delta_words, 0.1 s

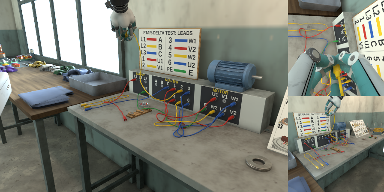R -86 38 1013, 3 75 66, 97 12 -19, 8, tips 0 -8 140, 8 -3 145, 8 9 143, -10 11 144, -10 -5 144. Camera 403, 0 31 95, 100 1 0

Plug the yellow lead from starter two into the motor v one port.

R right 49 up 28 near 14 tipaway 10 cw 10 tipleft 7 close 8t500512491i469507472m483483483r518479479l528517473
